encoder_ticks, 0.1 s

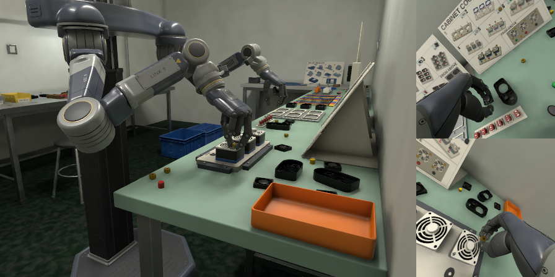R joints 38 59 -69 108 32 -96 53, 509 -143 70, -1 1 -100, 100 -9 -1, 7, tips 15 35 124, 24 56 125, 6 57 125, -10 43 56, -22 42 51. L joints 86 65 -67 106 64 -80 8, 452 406 99, 0 0 -100, -100 0 0, 23, tips 15 -28 124, 24 -66 126, 6 -66 126, -10 -40 66, -21 -39 59. Torso joints 476. Base. Camera 775 -791 267, -45 85 -26, 88 47 0
2483,2719,1264,3276,2407,950,2656,7,15,35,124,24,56,125,6,57,125,-10,43,56,-22,42,51,3032,2788,1291,3249,2778,1132,2134,23,15,-28,124,24,-66,126,6,-66,126,-10,-40,66,-21,-39,59,476,0,0,2048

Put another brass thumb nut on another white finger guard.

2374,2730,1271,3230,2308,784,2903,0,17,45,121,23,51,124,6,52,123,-10,44,56,-22,42,51,3033,2787,1290,3250,2777,1133,2134,23,16,-29,124,24,-66,126,6,-66,126,-10,-40,66,-21,-39,60,477,0,0,2048
